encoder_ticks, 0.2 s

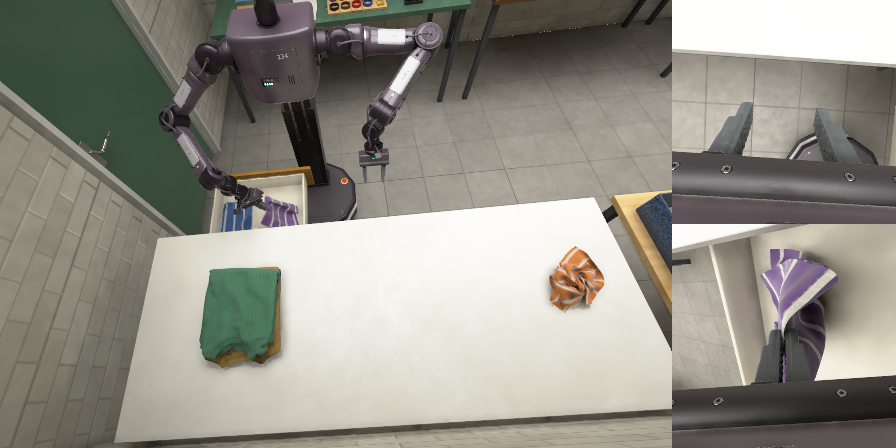R joints 26 51 -54 93 -56 -9 108, 413 -153 810, 5 50 -87, 1 -87 -50, 3. L joints 33 89 -57 129 -50 -29 119, 400 326 951, 40 0 -92, 0 -100 0, 58. Torso joints 816. Base. Camera 1130 235 2014, -45 -6 -89, 4 100 -9
2341,2624,1439,3109,1406,1947,3277,3,2420,3060,1400,3517,1482,1719,3403,58,816,0,0,2048

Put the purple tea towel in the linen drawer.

2333,2630,1438,3080,1418,1967,3245,0,2420,3060,1400,3517,1482,1719,3403,58,816,0,0,2048
